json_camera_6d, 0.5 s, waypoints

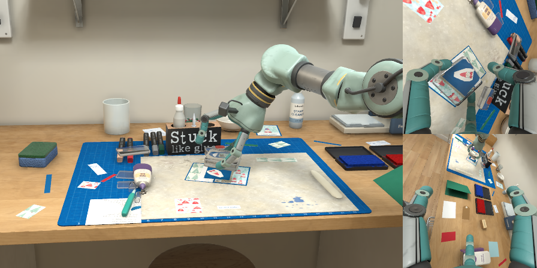R 683 -82 966, -85 41 34, 20 -35 91, 142, tips 0 -82 147, 71 41 147, -71 41 147. L 36 39 1088, -55 75 38, -80 -59 1, 78, tips 0 46 146, 44 -21 146, -42 -20 146. Camera 446, 2 -95 -32
{"right": {"position": [0.683, -0.082, 0.966], "rotation": [-0.493, -0.842, -0.218, 0.200, -0.353, 0.914], "gripper": 0.142, "thumb": [0.000, -0.082, 0.147], "index": [0.071, 0.041, 0.147], "middle": [-0.071, 0.041, 0.147]}, "left": {"position": [0.036, 0.039, 1.088], "rotation": [-0.232, 0.299, -0.926, -0.805, -0.593, 0.010], "gripper": 0.078, "thumb": [0.000, 0.046, 0.146], "index": [0.044, -0.021, 0.146], "middle": [-0.042, -0.020, 0.146]}}

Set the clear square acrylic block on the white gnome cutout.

{"right": {"position": [0.684, -0.082, 0.966], "rotation": [-0.493, -0.842, -0.219, 0.200, -0.354, 0.914], "gripper": 0.142, "thumb": [0.000, -0.082, 0.147], "index": [0.071, 0.041, 0.147], "middle": [-0.071, 0.041, 0.147]}, "left": {"position": [0.019, 0.033, 1.105], "rotation": [-0.288, 0.300, -0.909, -0.791, -0.609, 0.049], "gripper": 0.064, "thumb": [0.000, 0.046, 0.146], "index": [0.031, -0.018, 0.145], "middle": [-0.030, -0.017, 0.144]}}
